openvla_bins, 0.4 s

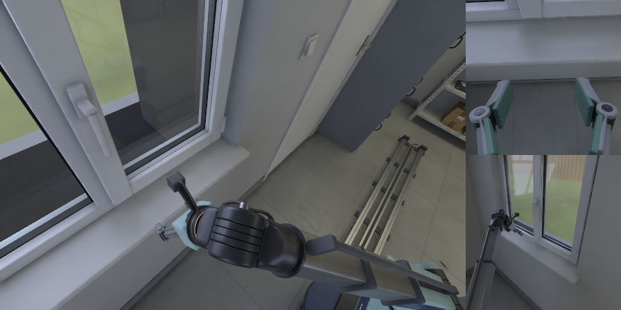R -126 138 504, -58 11 81, 67 -51 55, 69. Base. Camera 1622, 16 -62 -77

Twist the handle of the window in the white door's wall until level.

100 85 101 163 102 156 164 128 128 128
